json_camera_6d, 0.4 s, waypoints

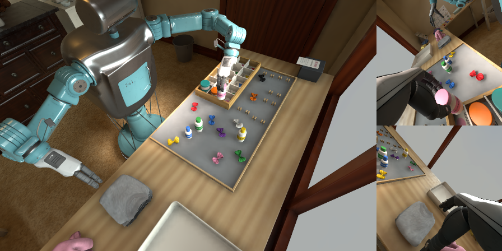R -339 161 593, 7 59 81, 90 31 -31, 96, tips 15 -12 123, 21 106 124, 4 106 125. L 163 -197 885, 6 59 81, 35 -77 53, 36, tips 15 -21 124, 21 -72 125, 4 -72 125. Base. Camera 763, -7 -59 -81
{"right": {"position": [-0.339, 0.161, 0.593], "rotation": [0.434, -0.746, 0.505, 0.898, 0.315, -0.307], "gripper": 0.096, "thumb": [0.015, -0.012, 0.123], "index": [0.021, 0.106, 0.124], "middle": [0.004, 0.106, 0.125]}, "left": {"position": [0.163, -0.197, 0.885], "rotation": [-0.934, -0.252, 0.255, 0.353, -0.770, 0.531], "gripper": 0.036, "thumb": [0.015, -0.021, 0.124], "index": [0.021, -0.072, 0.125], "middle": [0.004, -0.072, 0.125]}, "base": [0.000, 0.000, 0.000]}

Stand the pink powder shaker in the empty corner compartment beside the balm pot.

{"right": {"position": [-0.339, 0.161, 0.593], "rotation": [0.434, -0.746, 0.506, 0.898, 0.315, -0.307], "gripper": 0.096, "thumb": [0.015, -0.012, 0.123], "index": [0.021, 0.106, 0.124], "middle": [0.004, 0.106, 0.125]}, "left": {"position": [0.195, -0.210, 0.898], "rotation": [-0.933, -0.250, 0.257, 0.352, -0.773, 0.527], "gripper": 0.022, "thumb": [0.016, -0.035, 0.122], "index": [0.020, -0.062, 0.124], "middle": [0.004, -0.066, 0.123]}, "base": [0.000, 0.000, 0.000]}
